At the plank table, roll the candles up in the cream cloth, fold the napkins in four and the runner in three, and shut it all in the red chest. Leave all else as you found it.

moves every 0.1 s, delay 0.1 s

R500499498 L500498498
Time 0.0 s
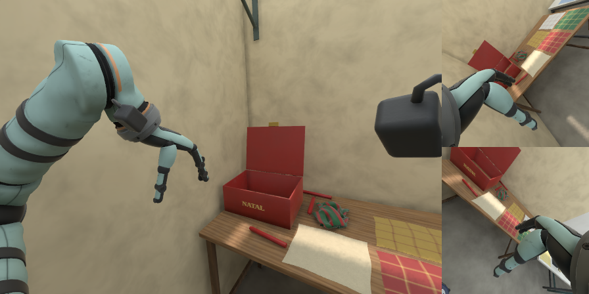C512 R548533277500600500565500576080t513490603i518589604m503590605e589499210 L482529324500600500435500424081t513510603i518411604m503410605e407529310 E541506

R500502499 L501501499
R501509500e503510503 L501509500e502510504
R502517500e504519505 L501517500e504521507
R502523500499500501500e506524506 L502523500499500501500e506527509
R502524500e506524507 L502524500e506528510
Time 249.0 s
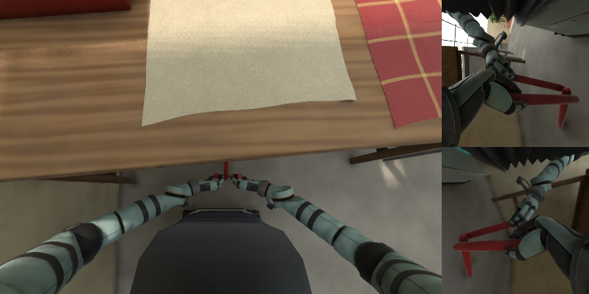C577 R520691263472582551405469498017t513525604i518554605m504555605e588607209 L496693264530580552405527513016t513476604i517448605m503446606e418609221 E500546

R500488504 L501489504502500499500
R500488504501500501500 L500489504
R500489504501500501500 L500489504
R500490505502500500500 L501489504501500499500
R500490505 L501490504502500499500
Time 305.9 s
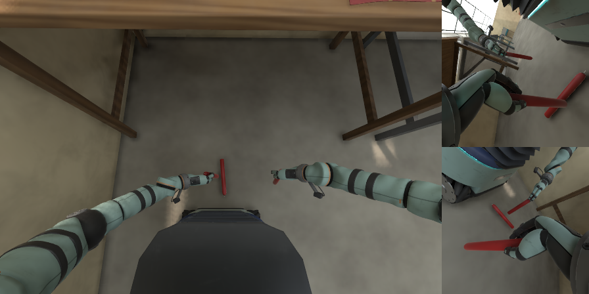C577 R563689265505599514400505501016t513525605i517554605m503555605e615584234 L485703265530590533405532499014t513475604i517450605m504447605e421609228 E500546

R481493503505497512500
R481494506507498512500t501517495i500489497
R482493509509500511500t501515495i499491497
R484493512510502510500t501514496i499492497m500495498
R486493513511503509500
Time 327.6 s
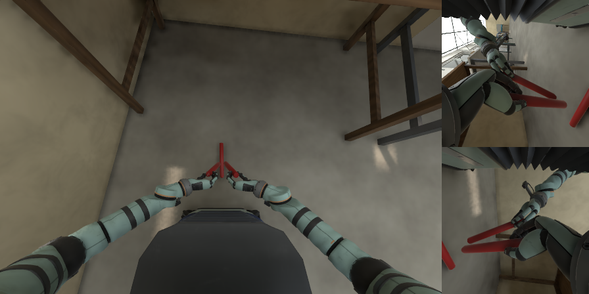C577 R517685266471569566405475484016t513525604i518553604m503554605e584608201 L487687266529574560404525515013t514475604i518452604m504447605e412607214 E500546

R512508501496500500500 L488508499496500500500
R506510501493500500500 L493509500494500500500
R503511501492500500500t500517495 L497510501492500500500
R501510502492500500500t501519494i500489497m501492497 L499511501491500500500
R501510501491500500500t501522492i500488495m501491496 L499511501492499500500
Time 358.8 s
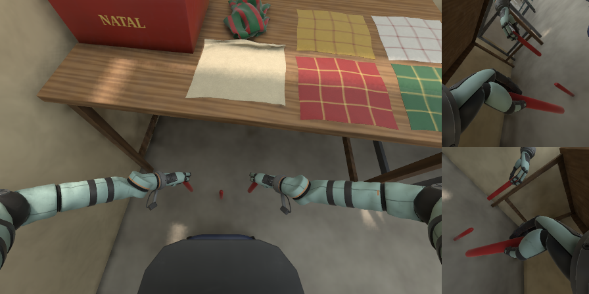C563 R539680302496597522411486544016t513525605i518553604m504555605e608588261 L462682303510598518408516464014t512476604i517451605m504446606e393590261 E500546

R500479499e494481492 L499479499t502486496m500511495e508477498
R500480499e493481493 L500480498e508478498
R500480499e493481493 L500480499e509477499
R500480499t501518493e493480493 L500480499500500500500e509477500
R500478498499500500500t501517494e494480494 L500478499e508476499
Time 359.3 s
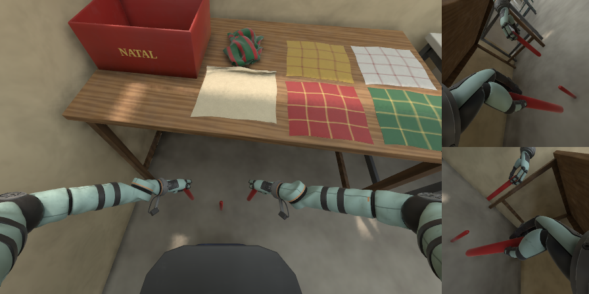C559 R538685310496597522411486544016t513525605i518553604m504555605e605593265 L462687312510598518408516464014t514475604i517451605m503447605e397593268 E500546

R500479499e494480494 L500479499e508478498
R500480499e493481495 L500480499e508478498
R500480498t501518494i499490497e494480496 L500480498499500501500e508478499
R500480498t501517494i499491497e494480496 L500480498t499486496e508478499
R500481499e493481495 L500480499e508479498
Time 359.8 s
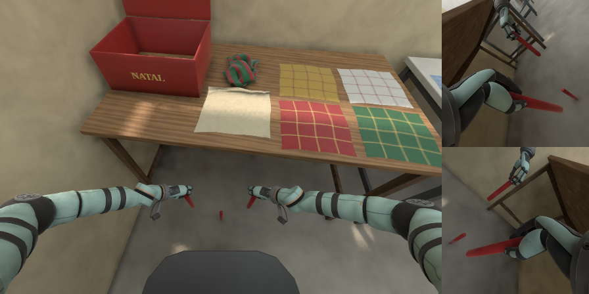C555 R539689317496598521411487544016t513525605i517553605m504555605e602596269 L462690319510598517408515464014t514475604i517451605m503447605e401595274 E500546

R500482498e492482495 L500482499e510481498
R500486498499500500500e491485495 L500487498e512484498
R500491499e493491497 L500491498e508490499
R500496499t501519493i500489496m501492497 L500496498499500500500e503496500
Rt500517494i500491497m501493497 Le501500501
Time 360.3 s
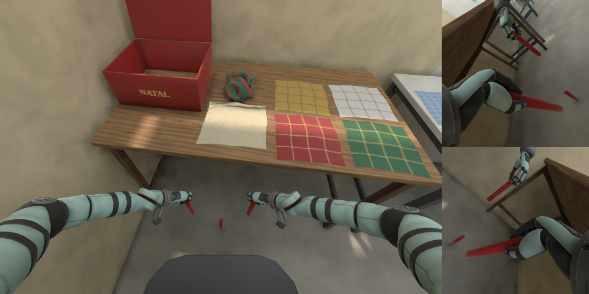C553 R538693322496598520411487544016t513525605i517553604m504555605e599599272 L462695323510598516408515464014t514475604i517451605m503447605e405598277 E500546

hold
hold
Lt498486495
R500495499 L500495500
R500479500500504500500 L500486501501498500500
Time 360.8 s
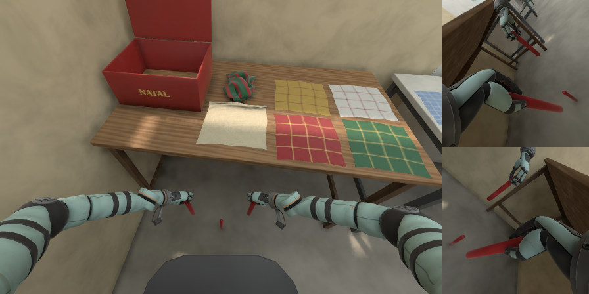C553 R538692321496598520411487545016t512525604i518553604m504555605e600599271 L462694323510598516408515464014t513475604i517451605m503447605e404597277 E500546

R499461501500509500500 L500475502501495500500
R498452501500510500500t502519493i499489496m500492497 L500464503500493500500
R498451501500510500500t503522492i499488496m500491497 L500457503500492500500
R498451501500511500500t503524491i499486495m500490496 L500455504500491500500
R498451501500511500500 L501454504500491499500
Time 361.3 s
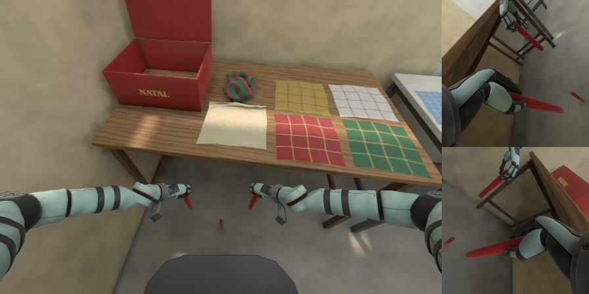C553 R538668322500598521422487561016t512525604i518553604m504555605e610584275 L462675325507598518414515451014t512475604i517451605m503447605e393587277 E500546

R498451501500510500500 L501455504500492499500
R498451502500510500500 L500455504500492500500
R498452501500510500500 L500455504500492500500
R498451502501511500500 L501454504500492500500
R498452502501511500500 L501455504500491500500
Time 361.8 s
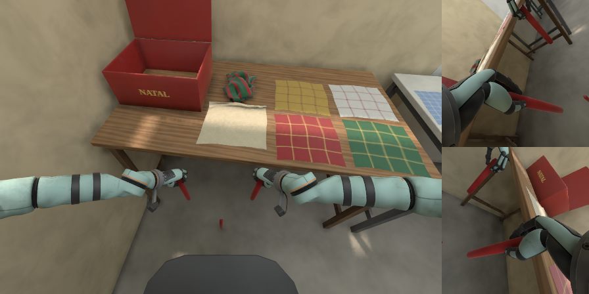C553 R537642323504598521436487575016t512525605i518553604m504554605e616573276 L462650328504598518423515438014t512475604i517451605m503447605e385574277 E500546

R498452501500510500500 L501455504500491500500
R499451501500510500500 L501455504500492500500
R498451501500510500500e498477512 L500454504500492500500
R498452502500511499500e496477514 L500455504500491500500
R498451502500511499500e493476514 L501455504500491500500
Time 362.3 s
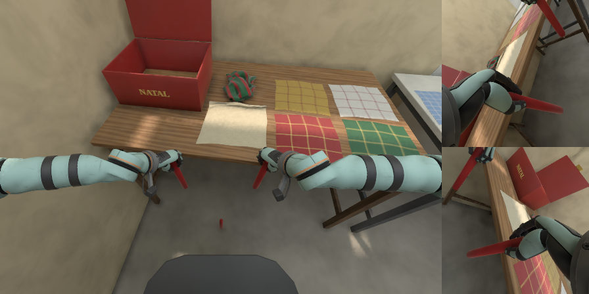C553 R536615324508598519452487587016t512525605i518553604m504554605e616562281 L462626330501598519435515426014t512475604i517451605m503447605e382561278 E500546

R498450502500511500500e492474514 L501454504500491500500
R497451502500511500500e491472515 L500455503500491500500
R497452503500511500500 L501455504501492500500
R495453507500511500500 L501455504500492500500
R490464519500511500500 L501455505500491500500
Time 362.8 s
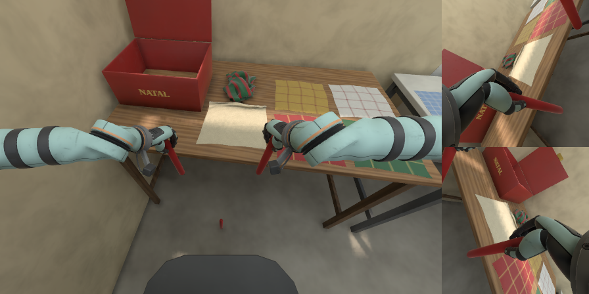C553 R535590327512598517471487595015t512525605i518553604m504554605e611546288 L463601333498598519448515416014t512475604i517451605m503447605e382548280 E500546

R485478533500511500500t503522492i499488496m500492497 L500456507500491500500
R482489540500510500500t503518494i499491497m500493497 L501466518500491500500
R480496542501509500500t503521492i499489496m501492496 L501478531500490501500e515489517
R480499543501508500500t503523491i500487495m501491496 L501490539500490501500e518498520
R481500543501508500500t503524490 L502499542501491500500e519505520
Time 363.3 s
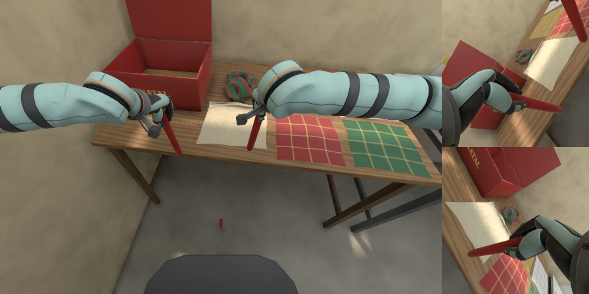C553 R525584348516598514489488599016t513525605i517553604m504554605e594544300 L463587346494598518464514408014t512475604i517451605m503447605e388540287 E500546

R481500543501508500500 L502504542501492500500
R481499542502508500500i499487495 L501504541501493500500
R481500541502508500500 L501503532501494500500
R482499540502507501500 L501502522501496500500
R489499525502504501500 L500501511
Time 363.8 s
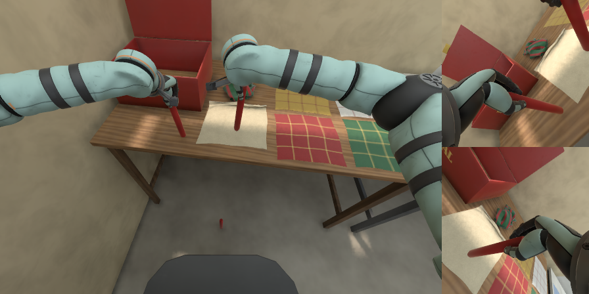C553 R515584371518598511505488599015t514526604i518553604m503554605e573546307 L464589366492598516476514404014t512475604i517451604m503447605e398544295 E500546

R497499508
Rt501521492i499488496m501492497
R502498498501500500500t500516495i499491497m501494498
L501498499
B501500500
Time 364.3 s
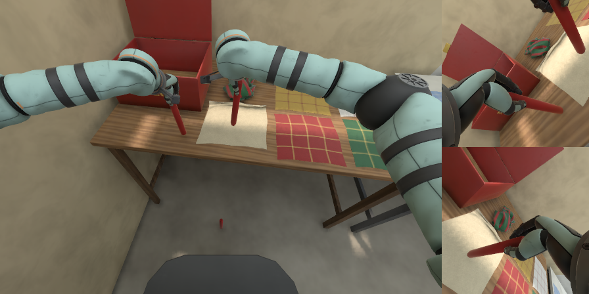C553 R514584374518598512506487599016t513525605i518553605m504554605e570546308 L463589367492598517476515404014t512475604i517451604m503447605e398544296 E500546

B508500500
B520499500
B532498500
B538497500
B537497500
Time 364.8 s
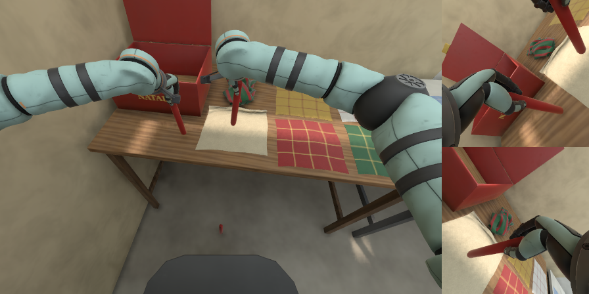C553 R514585375518598512506487599016t513525605i518553604m504554605e570547309 L463589368492598517476515404014t512475604i517451604m503447605e399544297 E500546

B529498500
B516499500
hold
hold
hold
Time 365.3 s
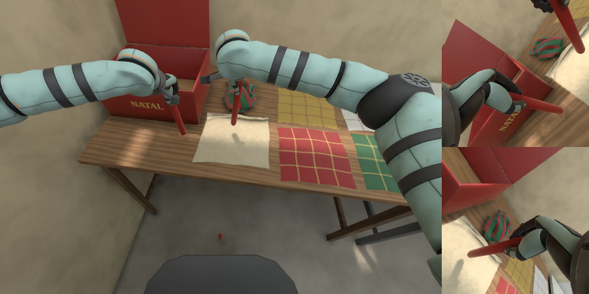C553 R514584373518598512506486599016t513525605i518553604m504554605e571546308 L463588366492598518476516404014t512475604i517451604m503447605e398544295 E500546

hold
hold
hold
hold
hold
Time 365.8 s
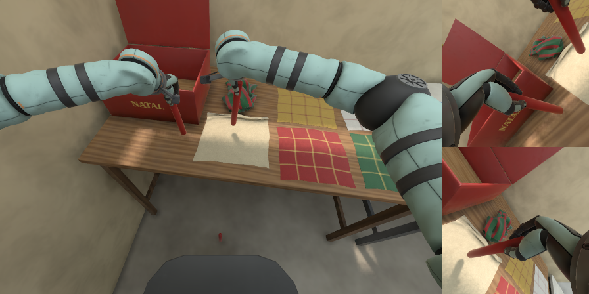C553 R514585374518598512506487599016t513525605i518553604m504554605e571546307 L463589366492598517476515404014t512475604i517451604m503447605e398544295 E500546

hold
R500501500500500503500
R500504503500500507500
R501506504500500510500
R500507504501500511500
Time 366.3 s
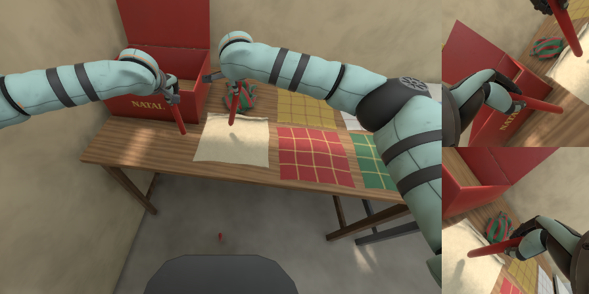C553 R514587375509599512507488599016t513525605i518553604m504554605e573549307 L463589367492598517476515404014t512475604i517451604m503447605e399544295 E500546

R500506504501499511500
R500507504501499512500
R500507504501500512500
R500507504500500512500
R500508504500500512500
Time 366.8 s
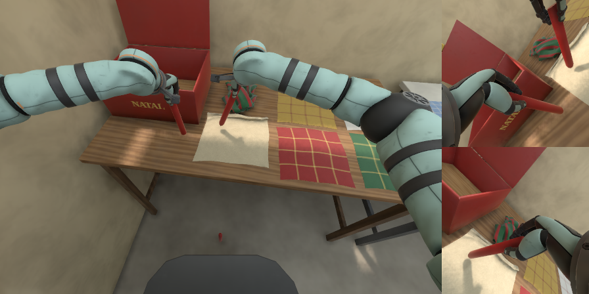C553 R512592378487598513509489599016t513525605i518553604m504554605e578555306 L463589367492598517476515404014t512475604i517451604m503447605e398544296 E500546

R500508505501500512500
R500508504501500512500
R500507503501499511500
R500505503501499508500
R500503502500500506500
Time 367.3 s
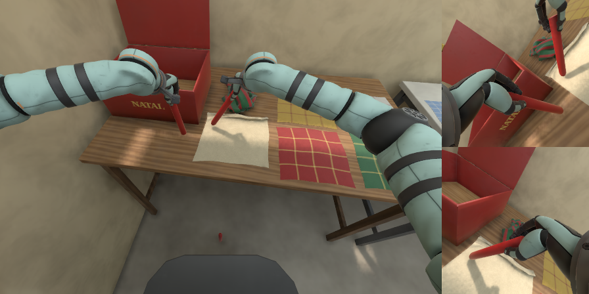C553 R511596381467594514511489599016t513525605i518553604m504554605e581561304 L463589367492598517476515404014t512475604i517451604m503447605e398544296 E500546

R499504500
R500504498
R500503498
R502503499501500502500
R510507497501500507500
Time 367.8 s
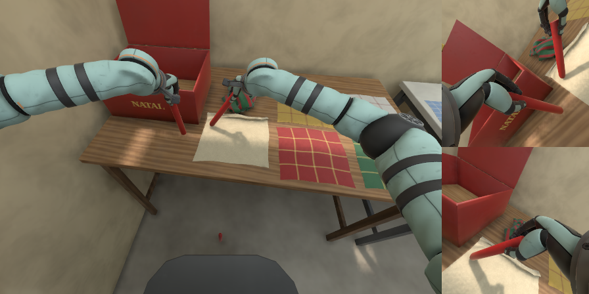C553 R511599382464592514511490599016t513525605i518553604m504554605e581563303 L463589367492598517476515404014t512475604i517451604m503447605e398544295 E500546

R518510496502500512500
R521512496502500515500
R521514496502500516500t502518494m500494498
R520515496502500516500t502520493i499490497m500493498
R519516496502500516500t502519493i499491497e517515485
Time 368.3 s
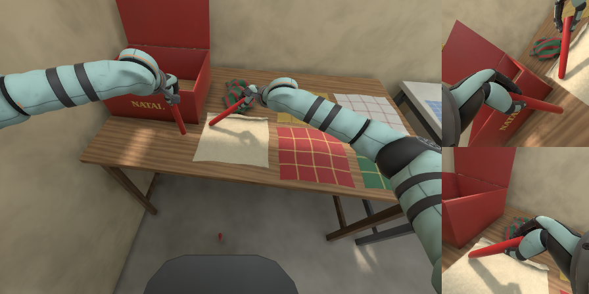C553 R521607380441579517514490598016t513525605i517553604m504555605e594573294 L463589367492598517476515404014t512475604i517451604m503447605e398544296 E500546

R517517496503500516500t502517494
R515517497503500515500t502518494
R513517497502500514500t502521492i500489496m501492496
R511516497501500513500t501517494i500491497m501493497
R507508498501500508500
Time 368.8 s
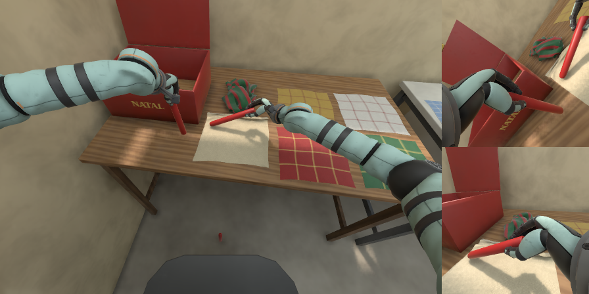C553 R528616379422559519517490598016t513525604i518553605m504555605e599580287 L463589367492598517476515404014t512475604i517451604m503447605e398544296 E500546

R502501498
hold
hold
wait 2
R499498497
hold
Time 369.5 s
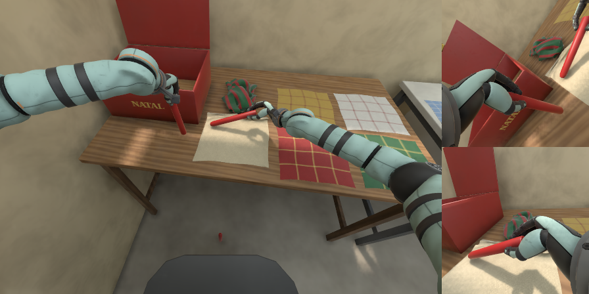C553 R529617379420557520517490598016t513525604i518553605m504555605e600580287 L463589367492598517476515404014t512475604i517451604m503447605e398544296 E500546

hold
hold
R502505499501500502500t501514496i499493498m500494498
R505511499501500504500t501512496i499494498m500495498
R506513498t500511497i500495499
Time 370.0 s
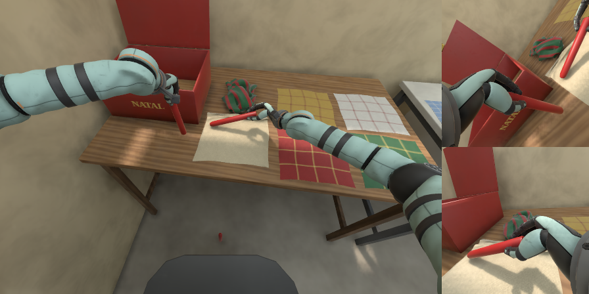C553 R530620379418554520517490598016t513525604i517554605m504555605e600580287 L463589367492598517476515404014t512475604i517451604m503447605e398544296 E500546

R506514497t500510498i500496499m500496499
R505514497t500509498
R504513498i499497499
R503512498t500508498
R502511498
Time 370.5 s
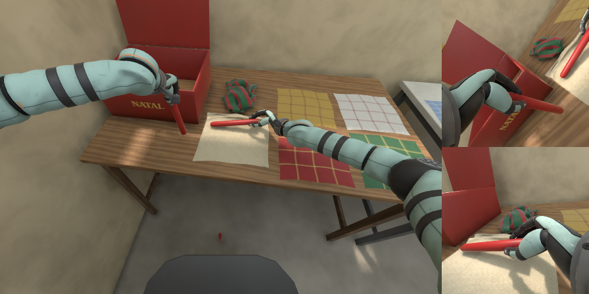C553 R533628379418554520517490598017t513525605i517554605m503555606e598579289 L463589367492598517476515404014t512475604i517451604m503447605e398544296 E500546

R501509498
R501507498t500507498
R500506497
R500504498i500497500
hold
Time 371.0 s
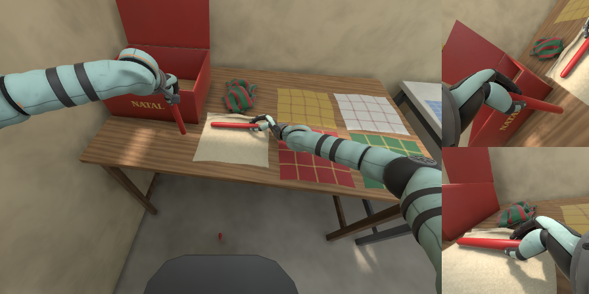C553 R533633379418554520517490598018t513524605i517554605m503556606e596579290 L463589367492598517476515404014t512475604i517451604m503447605e398544296 E500546

hold
hold
R501499497
R502499497
R502500497
R503500497
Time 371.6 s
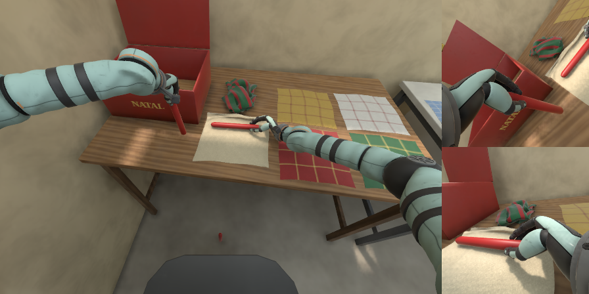C553 R534634378418554520517490598018t513524605i517554605m503556606e597579290 L463589367492598517476515404014t512475604i517451604m503447605e398544296 E500546

R503499497
R501499497
hold
R500498498
hold
hold
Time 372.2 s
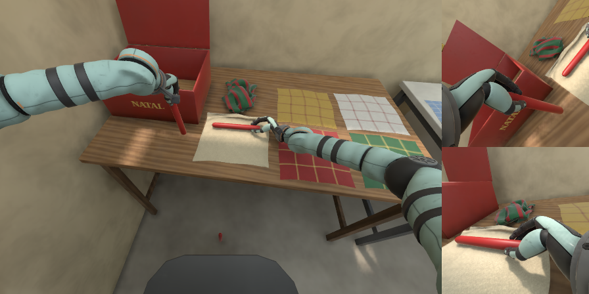C553 R535634378418554520517490598018t513524605i517554605m503556606e597579290 L463589367492598517476515404014t512475604i517451604m503447605e398544296 E500546

Rt499505498i500498499m501496498
Rt500502500i500499500m500499500
Rt500499500i500501500m500501500
Rt500499500i500502500m500502500
Rt500499500i500502500m500502500
Rt500498500i500503500m500503500
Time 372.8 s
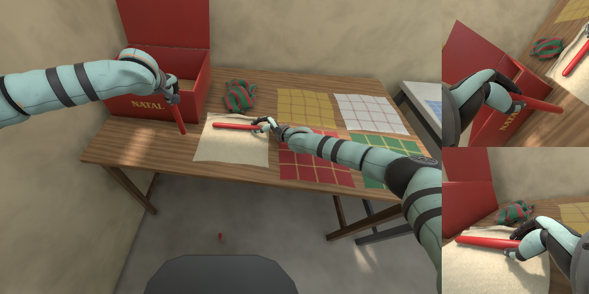C553 R535634378418554520517490598021t513522605i517556605m503557606e597579290 L463589367492598517476515404014t512475604i517451604m503447605e398544296 E500546

Rt500494500i500506500m500505500
Ri500505500
R499498498
hold
Rm500500499
hold
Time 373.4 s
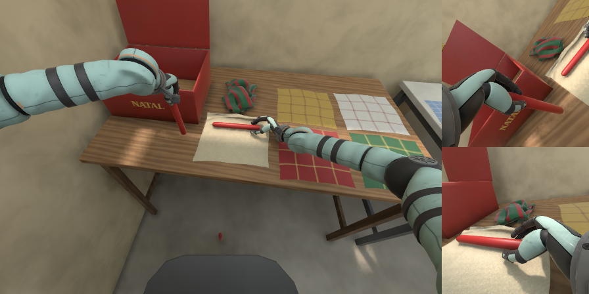C553 R535634378418554520517490598032t513517605i517561605m503562605e597579290 L463589367492598517476515404014t512475604i517451604m503447605e398544296 E500546

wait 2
R503487497
R508477493
R513474484499498495500
R516475476499496490500
R517478470499494487500
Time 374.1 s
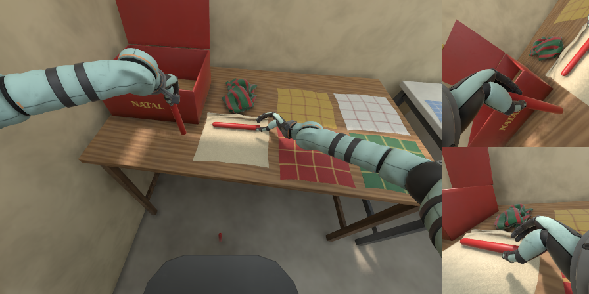C553 R541625372422561518514490598032t513517605i517561605m503562605e608576282 L463589367492598517476515404014t512475604i517451604m503447605e398544296 E500546

R517480466498493486500
R517482465497493486500
R517483465497493486500
R518482465498493486500
R518483465498494486500
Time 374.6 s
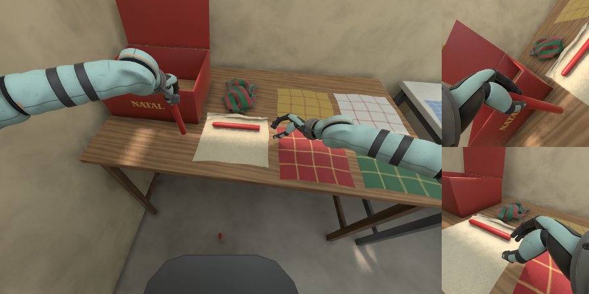C553 R552616354440580507500491600032t513517605i517561605m503562605e622561272 L463589367492598517476515404014t512475604i517451604m503447605e398544296 E500546

R518483466497494486500
R518483466497493486500
R518483466497493486500
R517484467497494486500
R513487474497495489500
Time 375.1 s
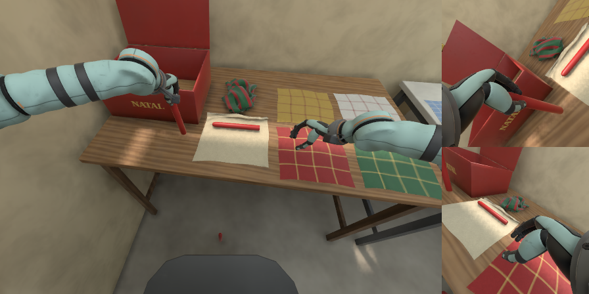C553 R563608336464593498488497599032t513517605i517561605m503562605e629544261 L463589367492598517476515404014t512475604i517451604m503447605e398544296 E500546

R509491482498496492500
R505495490
hold
hold
hold
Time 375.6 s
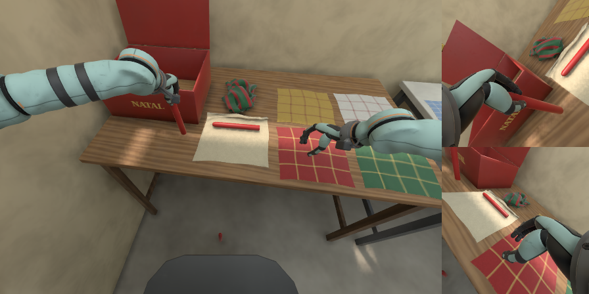C553 R566606331470595496484500599032t513517605i517561605m503562605e630540258 L463589367492598517476515404014t512475604i517451604m503447605e398544296 E500546

R499498499
hold
L505498498
L514499497
L524500497
L532500497
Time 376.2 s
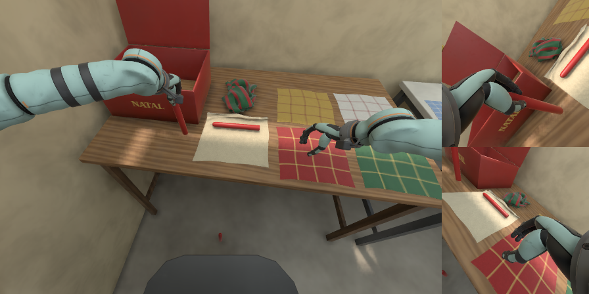C553 R566606331470595495484500599032t513517605i517561605m503562605e630540258 L468589366492598517476515404014t512475604i517451604m503447605e402545299 E500546

L535500496
L535500495
L535500495
L535500495
L532500497500500497500
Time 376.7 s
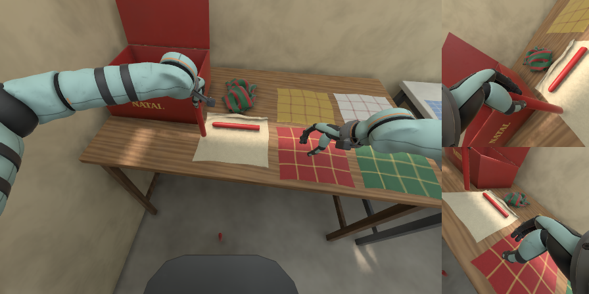C553 R566606331470595495484500599032t513517605i517561605m503562605e630540258 L487590365492598517476515404014t512475604i517451604m503447605e418547306 E500546

L528502499499500493500
L524503501499500490500
L521503502499499488500e511508502
L520504503498499488500
L520504502498500488500
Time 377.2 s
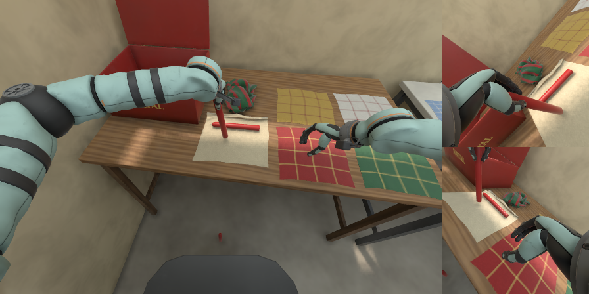C553 R565606331470595495484500599032t513517605i517561605m503562605e630540258 L503593365507599514480516403014t512475604i517451604m503447605e426551308 E500546

L520504502499500488500
L521504503499499487500
L520504503498499487500
L520505503498499488500
L517504502499499489500
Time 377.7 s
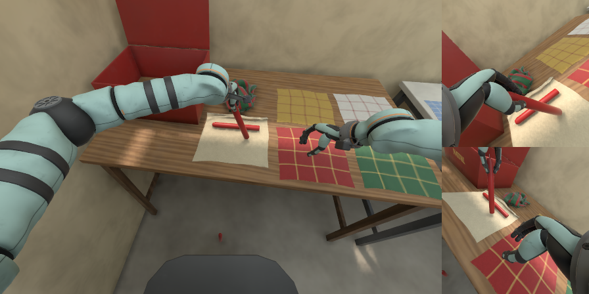C553 R565606331470595495484500599032t513517605i517561605m503562605e630540258 L516596367530595510485515402014t512475604i517451604m503447605e432558308 E500546

L513502501499500492500
L507502500500500495500
L502506499
L499507499
L499505499
